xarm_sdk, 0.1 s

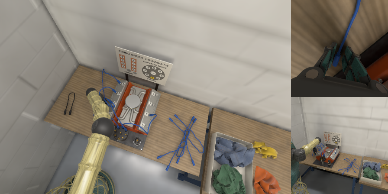R 901 -20 28, 9 -19 -98, 41 -89 21, 28. Base. Camera 480 -428 1303, 40 3 -91, 20 -98 6
arm.set_servo_cartesian([900.9, -19.9, 27.8, 167.8, -0.2, 25.1])
arm.set_gripper_position(209)
base.move(0.0, 0.0, 0.0)

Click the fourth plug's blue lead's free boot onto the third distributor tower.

arm.set_servo_cartesian([901.6, -21.4, 23.5, 167.8, -0.4, 25.2])
